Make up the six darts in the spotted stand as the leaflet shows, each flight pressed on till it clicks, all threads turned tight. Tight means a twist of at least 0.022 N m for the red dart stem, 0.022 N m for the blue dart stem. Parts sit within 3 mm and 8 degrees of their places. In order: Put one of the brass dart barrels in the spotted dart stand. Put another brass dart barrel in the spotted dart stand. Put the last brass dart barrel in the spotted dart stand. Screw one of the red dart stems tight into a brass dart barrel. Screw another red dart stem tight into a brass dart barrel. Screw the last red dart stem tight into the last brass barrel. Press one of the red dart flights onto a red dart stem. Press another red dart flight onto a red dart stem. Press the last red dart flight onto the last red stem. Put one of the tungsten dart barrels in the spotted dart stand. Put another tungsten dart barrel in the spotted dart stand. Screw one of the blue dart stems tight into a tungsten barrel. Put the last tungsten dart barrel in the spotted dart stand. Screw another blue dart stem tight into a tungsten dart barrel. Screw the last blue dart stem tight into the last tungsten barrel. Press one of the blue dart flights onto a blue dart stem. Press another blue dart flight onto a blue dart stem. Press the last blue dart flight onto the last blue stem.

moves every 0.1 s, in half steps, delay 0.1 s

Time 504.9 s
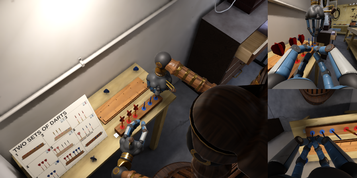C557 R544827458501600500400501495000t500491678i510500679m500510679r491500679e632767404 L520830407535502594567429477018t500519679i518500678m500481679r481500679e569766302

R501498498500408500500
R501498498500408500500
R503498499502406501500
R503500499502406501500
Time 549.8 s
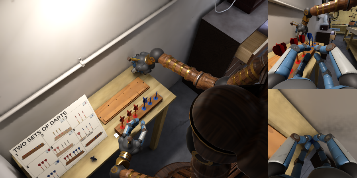C557 R516848515465586536568497574012t500484679i516500679m500516679r484500679e617762423 L519830408536502593566429476024t500522679i521500679m500478679r479500679e568766304

Rt500505500i494500500m500495500r506500500
Rt500505500i494500499m500494500r506500499
Rt500500499i499500499m500494500r501500499
Rt500503498i493500496m500495497r507500496
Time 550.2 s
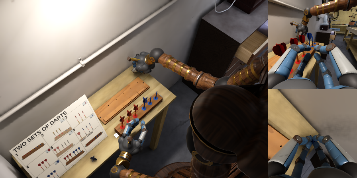C557 R516848515465586536568497574007t500487680i515500680m500513681r486500680e617762423 L519830408536502593567429476024t500522679i521500679m500478679r479500679e568766304

Rt500506496i489500494m500492494r511500494
Ri490501495r510500495
Rt500505498i492500496m500494496r508500496
Rt500503499i494500497m499495497r506500497
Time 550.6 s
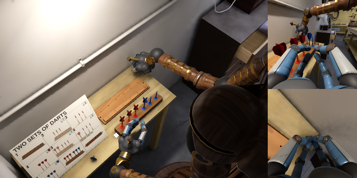C557 R516848515465587536568497574005t500488679i513500679m500513679r487500679e617762423 L519830408536502593567429476024t500522679i521500679m500478679r479500679e568766304

hold
Rt500503498r507499497
hold
R501496498 L504498498i499500499m500501499
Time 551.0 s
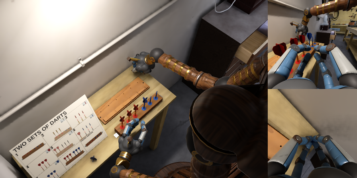C557 R516848515465586536568497574006t500487679i513500679m500513679r487500680e617762423 L519830408536502593567429476024t500522679i521500679m500478679r479500679e568766304

R502486497 L513492495503502507500t500499500i499500500m500501500r501500500
R508474491497500501500 L528482491507506515500
R516458477489500509500 L554462489512514528500
R523444463476502520500 L569440495519520543500
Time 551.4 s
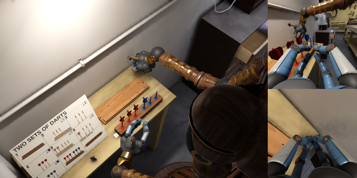C557 R518841512461587530568505573006t500487679i513500679m500513679r487500680e620764420 L527824406543502590575443466022t500521679i521500679m500479679r479500679e573765301

R530436446461500531500t500504498i493500497m499494497r508499496 L557424527525522549500
R535432432451496539500t500505497i492500496m499493496r509499495 L530414562529522549500
R536430427448490544500 L508410586532522549500
R534430426448486547500 L498414594533524547500
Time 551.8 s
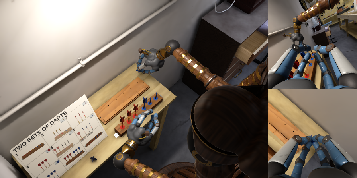C557 R523828498439579504560543568005t500488678i513500679m500513679r487500680e630766412 L534807417555501584582478447022t500521679i521500679m500479679r480500679e572765301

R534428423451482549500 L479424597532524544500
R536426420453480550500 L463438596534522543500
R537428419455478551500 L459456584531518536500
R536428420456478552500 L463468567525514527500
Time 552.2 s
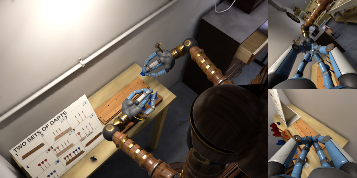C557 R530811480417549473529580553005t500487678i513500679m500513679r487500680e637767407 L528794438568501574572518433022t500521679i521500679m500479679r480500679e554768316

R535430422459480552500 L472480544517508517500
R532436425463480550500 L483486525512504511500
R528446435470482543500 L494492508505502506500
R521456449478486536500 L499496502
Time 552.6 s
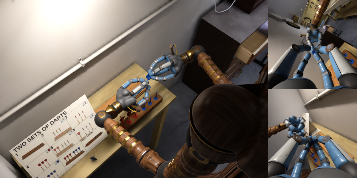C557 R536796464412509454493594532005t500487678i513500679m500513679r487500680e640767402 L524791445571500570567531432022t500521679i521500679m500479679r480500679e546767323

R513472463483490525500
R508484479489494516500
R502492490
R501496496t500504498i494499497m500494497
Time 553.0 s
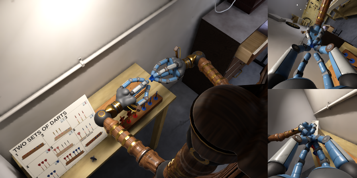C557 R538791458414494450479595524005t500488678i513500679m500513679r487500680e640768402 L524791445571500570567531432022t500521679i521500679m500479679r480500679e545767323

R502498497t500503499i495499498m500495498r507499496
L502498497
Ri495500497m499495497
Rt500504498
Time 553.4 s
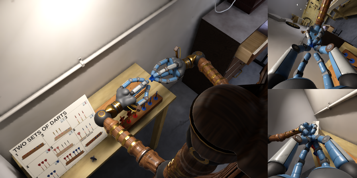C557 R538791458414494450479595524006t500487679i513500680m500512679r487500680e640768402 L524791445571500570567531432022t500521679i521500679m500479679r480500679e546767323

hold
hold
R499498497
R499498494 L499500497
hold
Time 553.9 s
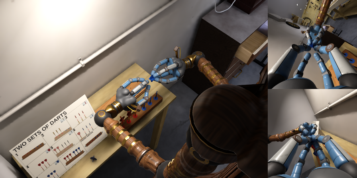C557 R538791458414494450479595524006t500487679i513500679m500513679r487500679e640768402 L524791445571500570567531432022t500521679i521500679m500479679r480500679e545767323

hold
L501498498
hold
L506498502501498498500
L514500507502496497500
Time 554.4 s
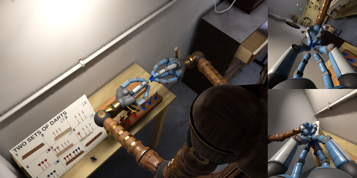C557 R538791458414494450479595524006t500487679i513500679m500513679r487500679e640768402 L524791445571500571567531433022t500521679i521500679m500479679r480500679e546767323

L523502513504494498500
L527500521504496498500
L526498523
L519498518
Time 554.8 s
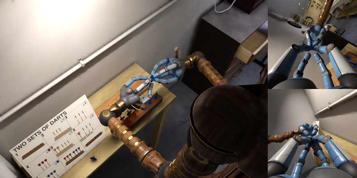C557 R538791458414494450479595524006t500487679i513500679m500513679r487500679e640768402 L529791450569497572569531435022t500521679i521500679m500479679r480500679e547767323

L512500511
hold
hold
L501498496
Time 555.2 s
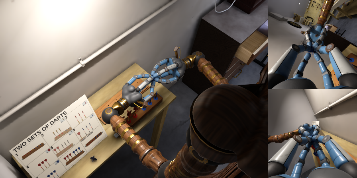C557 R538791458414494450479595524006t500487679i513500679m500513679r487500679e640768402 L531791452569497572570531435022t500521679i521500679m500479679r480500679e547767323

hold
R501498498
Lt500498500i497500500m500502500r502500500
Lt500496500i494500500m500505500r504500500
Lt500495500m500505500r504500500
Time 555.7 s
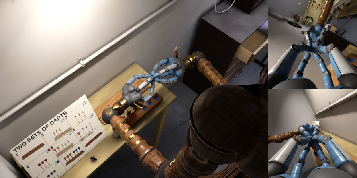C557 R538791458414494450479595524006t500487679i513500679m500513679r487500679e640768402 L531791451569497572570531435020t500519679i519500679m500480679r480500679e547767323

Lt500495500i494500499m500506499r505500500
Lt500495500i494500499m500506499r505500500
Lt500495500i494500500m500505500r505500500
Rt500505497i496499498m499496498 Lt500501500i500500499m500504501r505500500
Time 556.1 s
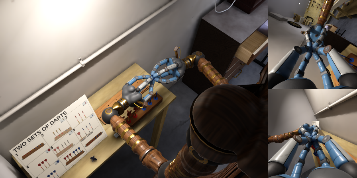C557 R538791458414494450479595524005t500487679i513500679m500512679r487500679e640768402 L531791451569497572570531435008t500514679i513500680m500487679r486500679e547767323

Lt500498498i496500497m500503498r503500498
Lt500493496i490500494m500508494r508500494
Lt500489494i484499491m500512491r513499491
Lt500489494i484499491m500514491r514499492
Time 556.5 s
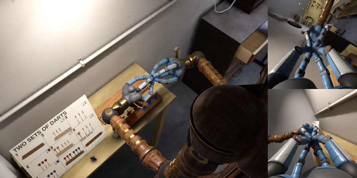C557 R538791458414494450479595524005t500488679i513500679m500513679r487500679e640768402 L531791451569497572570531435004t500512678i512500678m500488678r488500678e547767323

hold
Lr513500493
Lt500491495
hold
Rt500504498m499497498r506499496
R503498499t500501499i499500499m500499499r502499498
R504498501t500499500i501500500m500501500r499500500
Rt500499500i501500500m500501500r499500500
R504498501t500498500i502500500m500502500r498500500
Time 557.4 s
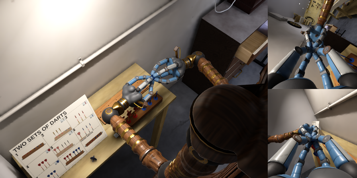C557 R538791458414494450479595524008t500486679i515500679m500514679r486500679e640768402 L531791452569497572570531435004t500512678i512500678m500488678r488500678e547767323

Rt500498500i502500500m500502500r498500500
Rt500495500i505500500m500505500r494500500
Rt500494500i506500500m500506500r493500500
Rt500495500
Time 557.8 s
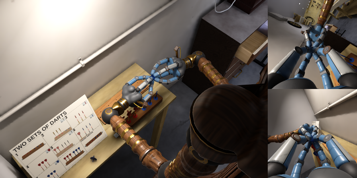C557 R538791459414494450479595524018t500481679i519500679m500518679r481500679e640768402 L531791451569497572570531435004t500512678i512500678m500488678r488500678e547767323

Ri503500500r497500500
Rr499500500
Rm500501500 L501498498499500502500
R507500505 L499500494497500508500
R518500513 L496502488491500516500
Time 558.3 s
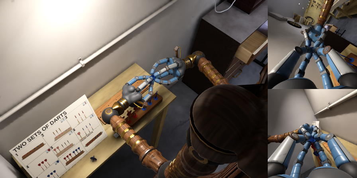C557 R538791459414494450479595524023t500479679i522500679m500521679r478500679e640768402 L531791451569498572569532435004t500512678i512500678m500488678r488500678e547767323

R536510518503504502500 L489504480480502532500
R551526518509508504500 L487508474471504548500
R568550503518514505500 L488514475466506559500
R578572489524520507500 L493520478461508563500
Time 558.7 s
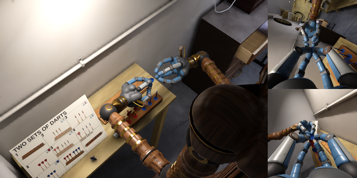C557 R547795463412494453478593529023t500479679i522500679m500522679r478500679e642768400 L528794447566529569558539428004t500512678i512500678m500488678r488500678e550767320

R584582480529524508500e521498449 L503528485458512564500
R583584482530524506500 L512534494456516564500
R580584483529522503500 L519536504454518563500
R576580482529520503500 L524532512455518561500
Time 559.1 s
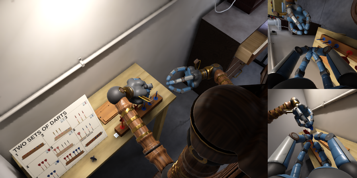C557 R567816459404498471482582555023t500479679i522500679m500522679r478500679e646767389 L528804444542579544528535410004t500512678i512500678m500488678r488500678e549767324

R565566484526518501500 L531526519453520557500
R551552487520514499500 L536520525452522555500
R536536491514510497500 L533514526458520546500
R522522493508506498500 L530512521465516537500
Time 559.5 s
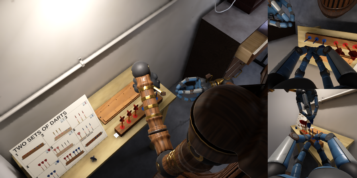C557 R578828457402501481487572568023t500479679i522500679m500522679r478500679e648766385 L533809447513598514506513401004t500512678i512500678m500488678r488500678e543764340

R509508494 L519514511478508521500
L509516501492504509500
L502512497i486501492m501514492r513501492
L501504496500500500500
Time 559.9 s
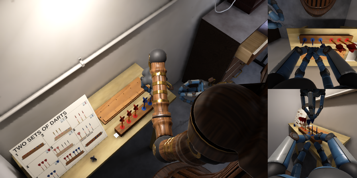C557 R580830457401501483489571570023t500479679i522500679m500522679r478500679e648766385 L536813449500600500499500400004t500512678i512500678m500488678r488500678e542762347

hold
L501498498
hold
hold
